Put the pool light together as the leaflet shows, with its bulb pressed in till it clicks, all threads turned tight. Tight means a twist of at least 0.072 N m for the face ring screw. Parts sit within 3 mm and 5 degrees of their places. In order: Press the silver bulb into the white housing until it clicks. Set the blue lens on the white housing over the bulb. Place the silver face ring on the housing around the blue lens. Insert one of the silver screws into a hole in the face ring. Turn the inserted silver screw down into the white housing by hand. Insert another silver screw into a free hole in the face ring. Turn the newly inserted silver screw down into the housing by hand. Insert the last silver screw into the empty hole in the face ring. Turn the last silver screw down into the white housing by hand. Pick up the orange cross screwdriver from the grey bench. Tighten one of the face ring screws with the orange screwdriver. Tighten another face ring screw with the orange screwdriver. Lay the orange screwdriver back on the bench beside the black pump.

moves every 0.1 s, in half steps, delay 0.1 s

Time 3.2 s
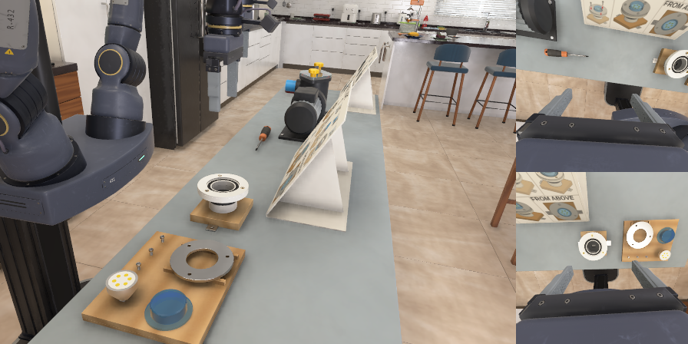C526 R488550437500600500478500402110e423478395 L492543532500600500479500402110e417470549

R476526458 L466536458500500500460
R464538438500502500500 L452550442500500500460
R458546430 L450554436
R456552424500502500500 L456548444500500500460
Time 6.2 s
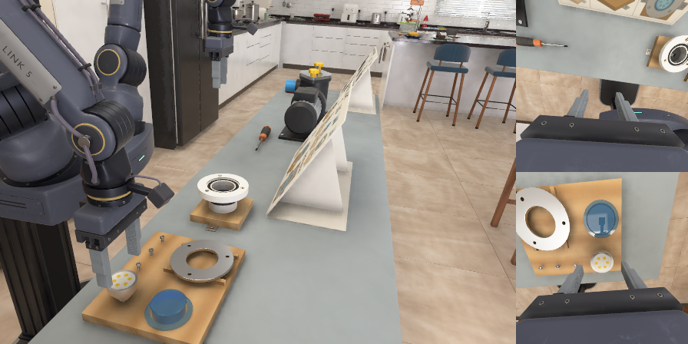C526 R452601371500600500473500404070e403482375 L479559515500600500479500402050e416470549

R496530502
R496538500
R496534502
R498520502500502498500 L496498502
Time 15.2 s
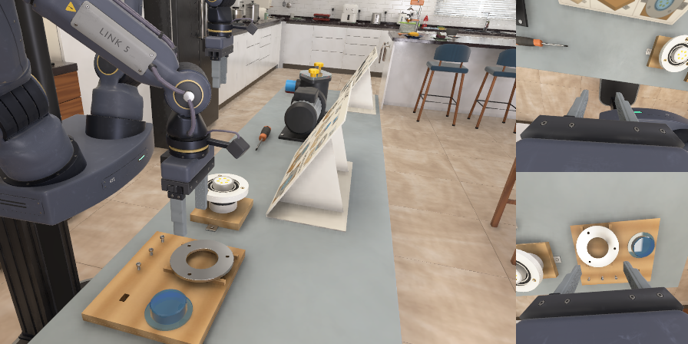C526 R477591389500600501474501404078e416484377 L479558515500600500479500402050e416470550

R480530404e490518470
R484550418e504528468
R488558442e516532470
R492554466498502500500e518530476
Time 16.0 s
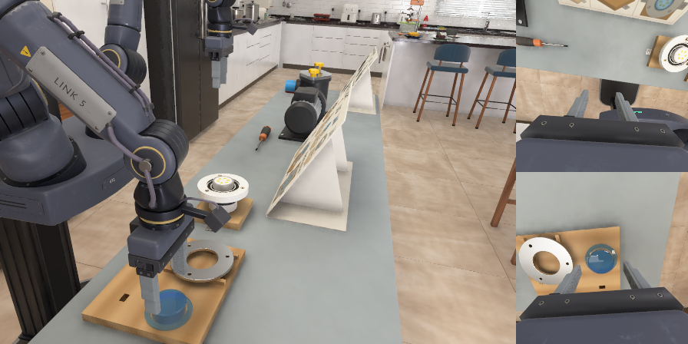C526 R472605363500600500473500404078e416492368 L479558515500600500479500402050e415470550

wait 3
R498498502
hold
hold
R498510502
R498524502
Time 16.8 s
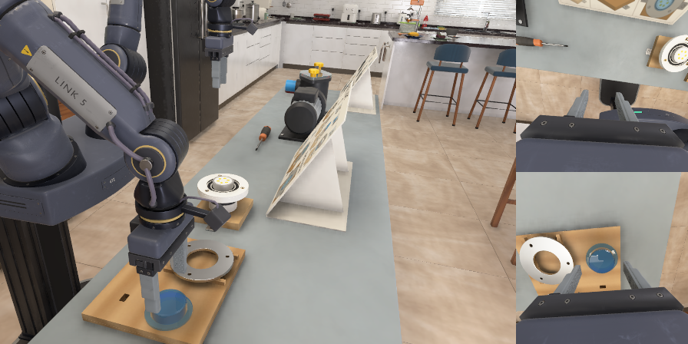C526 R472605364500600500473500404078e416492368 L479558515500600500479500402050e416470550

R498530502
R498528500
R498528502
R498524502
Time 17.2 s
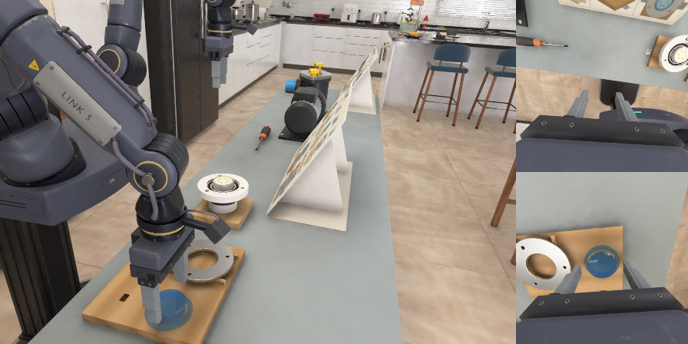C526 R472611364500600500473500404078e419495367 L479558515500600500479500402050e416470550

R498514502
R498504500
hold
hold
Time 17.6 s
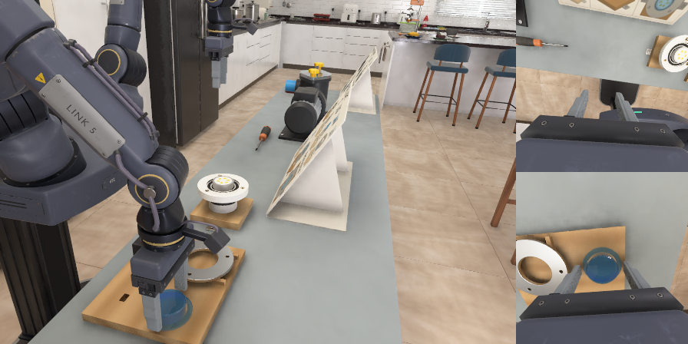C526 R472615364500600500473500404078e420497366 L479558515500600500479500402050e416470550

R498498500500500500475
hold
hold
hold
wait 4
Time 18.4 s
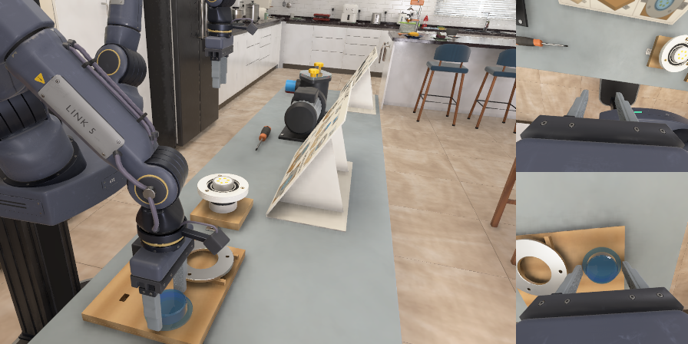C526 R472615364500600500473500404067e420497366 L479558515500600500479500402050e416470550

hold
R500498502500500498493
hold
R498498502500500500500
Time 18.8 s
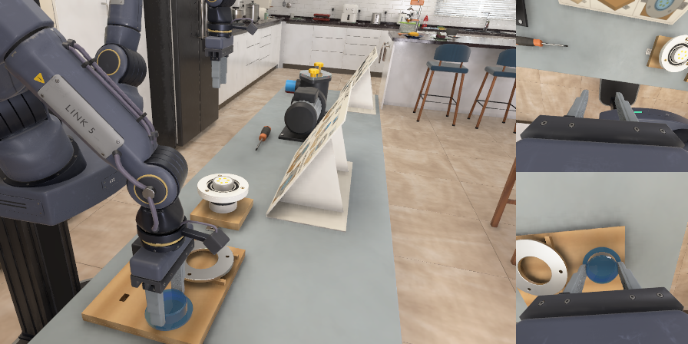C526 R472614364500600500473500404057e420497366 L479558515500600500479500402050e416470550

hold
hold
R500478504
R500458514
R504446534
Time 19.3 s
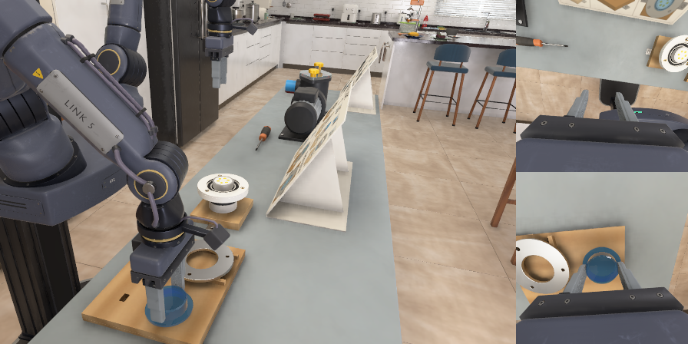C526 R472611365500600500473500404057e420496366 L479558515500600500479500402050e416470550

R508440552
R512434566
R512434574
R512442582
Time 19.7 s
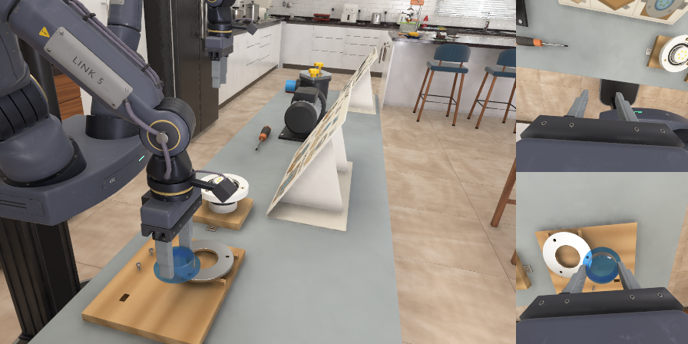C526 R474599376500600500473500404057e416488373 L479558515500600500479500402050e416470550

R514454588
R516468594
R518480600e526496522
R516492600
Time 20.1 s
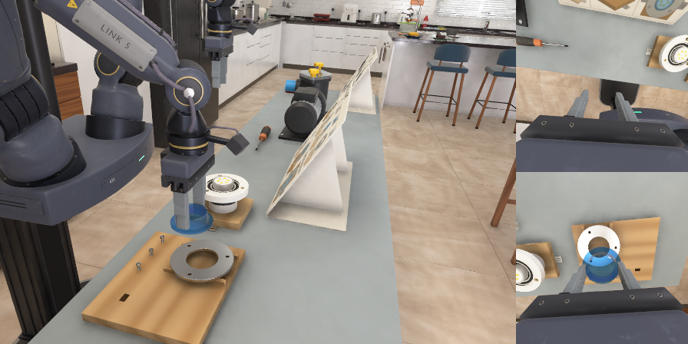C526 R477590393500600500473500404057e417483380 L479558515500600500479500402050e416470550

R516498600
R516498598
R518498600
R516498600
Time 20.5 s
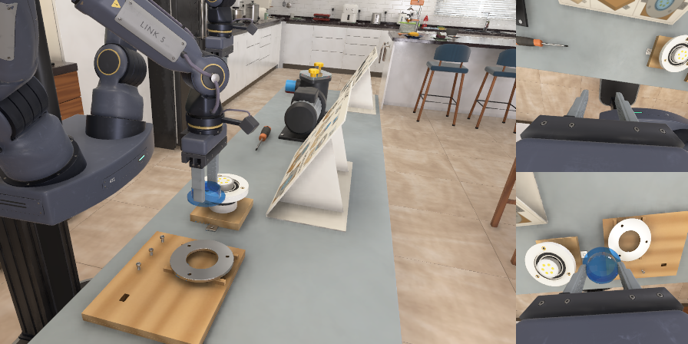C526 R482589417500600500473500404057e425484386 L479558515500600500479500402050e416470550

R516498600
R516498600e548516542
R516502594
R510516566
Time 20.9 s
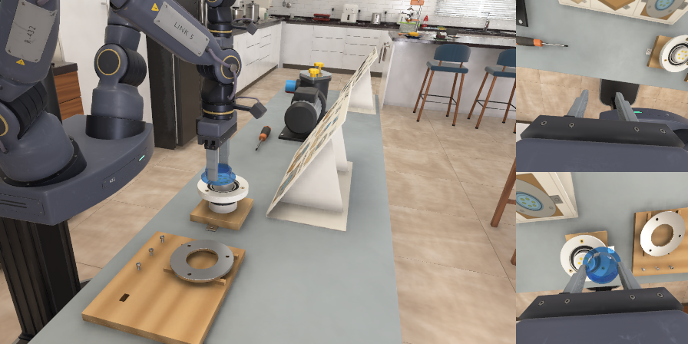C526 R486589439500600500473500404057e436486395 L479558515500600500479500402050e416470550

R506528542
R502522518
hold
hold
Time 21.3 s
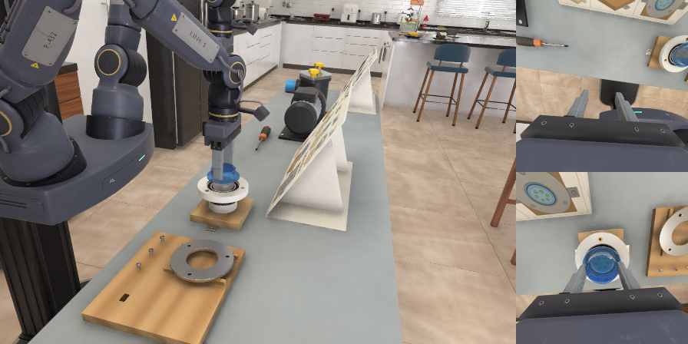C526 R487594447500600500473500404057e443489402 L479558515500600500479500402050e415470550

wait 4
R498498498
hold
hold
hold
R498510500
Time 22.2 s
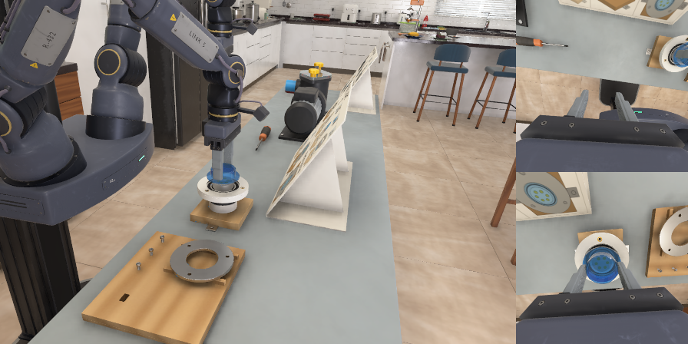C526 R487594447500600500473500404057e442489401 L479558515500600500479500402050e415470550

R498522500
R496524500
R498516500
R498514498
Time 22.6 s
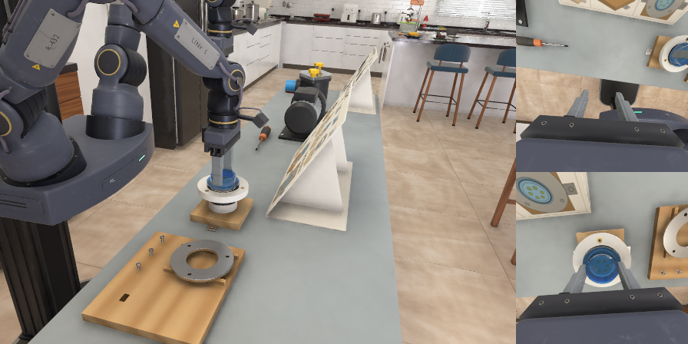C526 R487598447500600500473500404057e444491402 L479558515500600500479500402050e415470550

R498512498
R498508500
hold
hold
R498502500500500500515
